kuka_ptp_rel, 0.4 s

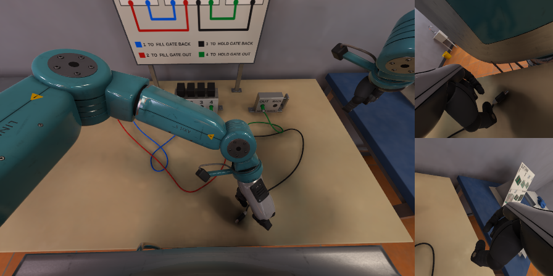R joints 120 69 -109 125 63 -102 113, 453 -384 179, 0 0 -100, 50 -87 0, 11, tips 18 29 106, 18 65 108, 6 44 74. L joints 94 -3 -110 100 -67 45 126, 238 -112 26, -1 0 -100, 79 61 0, 11, tips 17 -29 106, 17 -66 108, 7 -44 74. Torso joints 271. Base. Head -1 56. Camera 153 -2 494, 56 -1 -83, -2 -100 0

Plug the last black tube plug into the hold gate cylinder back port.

R: PTP_REL {A1 0.00, A2 0.06, A3 0.01, A4 -0.03, A5 -0.02, A6 0.02, A7 -0.08}
R: GRIP(11.0)
L: PTP_REL {A1 -0.15, A2 -0.01, A3 -0.03, A4 -0.26, A5 0.06, A6 0.08, A7 -0.27}
L: GRIP(11.0)
